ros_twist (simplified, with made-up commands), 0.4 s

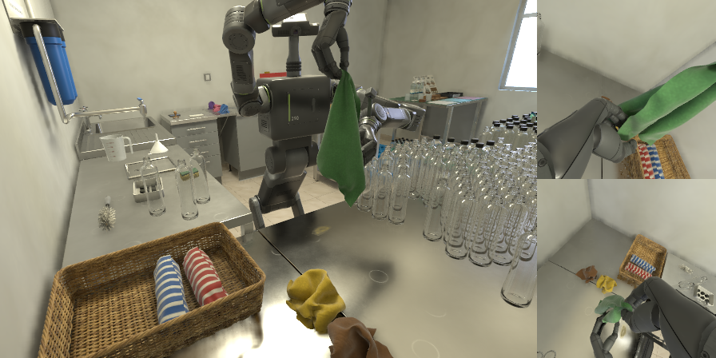R 512 -153 572, 20 37 -91, 6 -93 -37, 0, tips 14 47 122, 17 57 126, 4 53 124, -13 50 122, -27 52 109. L 501 -128 360, -2 -96 -27, -97 -4 24, 21, tips 15 -29 124, 21 -65 125, 4 -64 125, -13 -63 121, -28 -65 109. Base. Camera 1114 -633 604, -85 37 -38, 42 91 -4

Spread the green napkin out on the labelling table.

right_twist: {linear: {x: 0.000, y: 0.000, z: 0.000}, angular: {x: 0.00, y: 0.00, z: 0.00}}
right_gripper: {position: 0.000}
right_thumb: {thumb_x: 0.000, thumb_y: 0.000, thumb_z: 0.000}
right_index: {index_x: 0.000, index_y: 0.000, index_z: 0.000}
right_middle: {middle_x: 0.000, middle_y: 0.000, middle_z: 0.000}
right_ring: {ring_x: 0.000, ring_y: 0.000, ring_z: 0.000}
right_little: {little_x: 0.000, little_y: 0.000, little_z: 0.000}
left_twist: {linear: {x: 0.002, y: 0.002, z: 0.000}, angular: {x: 0.00, y: 0.00, z: 0.00}}
left_gripper: {position: 0.014}
left_thumb: {thumb_x: 0.000, thumb_y: -0.008, thumb_z: 0.000}
left_index: {index_x: 0.000, index_y: 0.004, index_z: 0.000}
left_middle: {middle_x: 0.000, middle_y: 0.005, middle_z: -0.001}
left_ring: {ring_x: 0.000, ring_y: 0.007, ring_z: 0.000}
left_little: {little_x: 0.000, little_y: 0.007, little_z: 0.000}
cmd_vel: {linear: {x: 0.000, y: 0.000}, angular: {z: 0.000}}
